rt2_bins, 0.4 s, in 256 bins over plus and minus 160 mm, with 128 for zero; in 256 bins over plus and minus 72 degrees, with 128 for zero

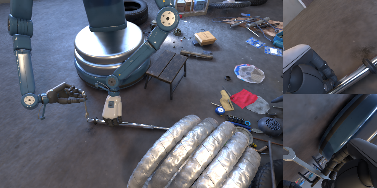R 480 -194 184, 25 96 -11, -93 21 -31, 6, tips 22 52 176, 34 79 179, 9 79 178, -14 61 79, -31 59 72. L 588 -46 46, 2 -1 -100, -96 29 -2, 0, tips 20 -74 171, 32 -81 181, 5 -78 180, -17 -71 173, -39 -72 155. Camera 1190 78 1002, -64 8 -77, 15 99 -3

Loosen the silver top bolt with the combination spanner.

0 112 133 122 126 117 129 255 128 128 128 128 128 128 128 128 128 128 128 128 128 128 128 125 129 131 128 128 128 255 128 128 128 128 128 128 128 128 128 128 128 128 128 128 128
